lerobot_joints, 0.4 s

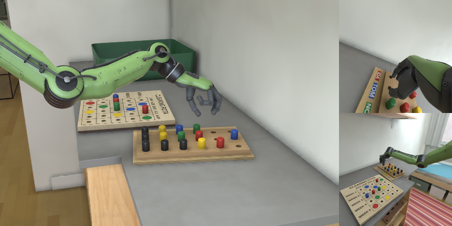R joints 28 40 70 -68 49, 579 -586 888, 12 -19 -98, 51 -83 22, 31, tips 15 24 124, 24 69 125, 7 70 125, -10 40 66. Torso joints 680. Base. Camera -363 -1194 1299, 73 58 -35, 62 -79 -1
{"j1.pos": 28.5, "j2.pos": 40.5, "j3.pos": 70.2, "j4.pos": -67.5, "j5.pos": 48.6, "grip.pos": 32, "thumb_x.pos": 14.5, "thumb_y.pos": 24.0, "thumb_z.pos": 124.0, "index_x.pos": 23.9, "index_y.pos": 69.3, "index_z.pos": 125.1, "middle_x.pos": 6.6, "middle_y.pos": 70.1, "middle_z.pos": 125.4, "ring_x.pos": -9.9, "ring_y.pos": 40.2, "ring_z.pos": 66.1, "t1.pos": 680.1, "forward.pos": 0.0, "left.pos": 0.0, "turn_left.pos": 0.0}

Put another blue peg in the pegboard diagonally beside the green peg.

{"j1.pos": 38.9, "j2.pos": 42.9, "j3.pos": 47.3, "j4.pos": -54.1, "j5.pos": 43.6, "grip.pos": 32, "thumb_x.pos": 14.6, "thumb_y.pos": 23.8, "thumb_z.pos": 124.0, "index_x.pos": 24.0, "index_y.pos": 68.6, "index_z.pos": 125.0, "middle_x.pos": 6.8, "middle_y.pos": 69.5, "middle_z.pos": 125.4, "ring_x.pos": -9.9, "ring_y.pos": 40.2, "ring_z.pos": 66.2, "t1.pos": 680.1, "forward.pos": -0.1, "left.pos": 0.0, "turn_left.pos": 0.0}
